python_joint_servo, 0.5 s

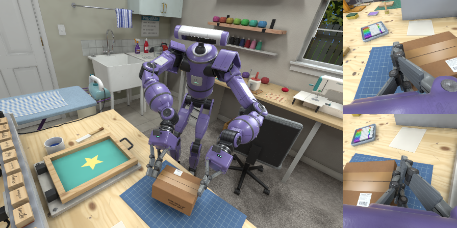R joints 115 28 -94 57 -136 41 102, 891 84 87, 80 13 -58, -11 -93 -36, 0. L joints 71 56 -32 73 -132 31 22, 885 270 88, 87 -21 -44, -19 -98 7, 0. Torso joints 402. Camera 1321 287 627, -82 -30 -50, -39 92 9
right.servo_j([2.012, 0.497, -1.649, 0.988, -2.369, 0.722, 1.781])
right.gripper.move(0.000)
left.servo_j([1.236, 0.975, -0.556, 1.274, -2.307, 0.538, 0.382])
left.gripper.move(0.000)
torso.move(0.402)

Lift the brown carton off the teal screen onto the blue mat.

right.servo_j([1.961, 0.441, -1.641, 0.919, -2.425, 0.681, 1.813])
left.servo_j([1.205, 0.943, -0.560, 1.227, -2.310, 0.475, 0.361])
